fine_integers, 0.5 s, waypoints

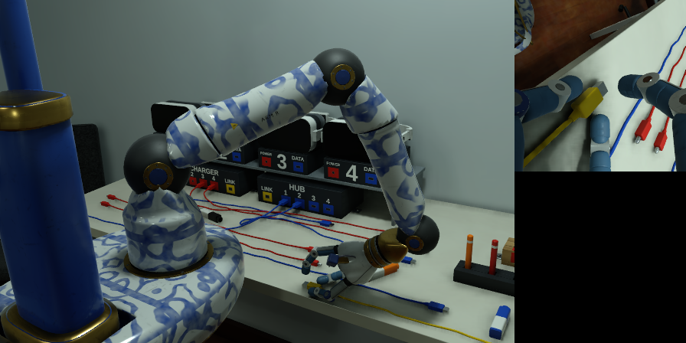R 321 -146 24, -11 81 -57, 81 40 42, 35, tips 0 -25 147, 22 13 147, -22 13 147. Base. Camera -518 -651 612, 75 57 -33, 59 -81 -6
32135,-14571,2445,-10443,-21672,-10510,3480,0,-2517,14691,2243,1255,14674,-2200,1253,14661,0,0,0

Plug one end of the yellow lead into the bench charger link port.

32097,-14640,2090,-10450,-21676,-10509,3481,0,-2522,14690,2251,1259,14669,-2209,1249,14656,-5,21,2
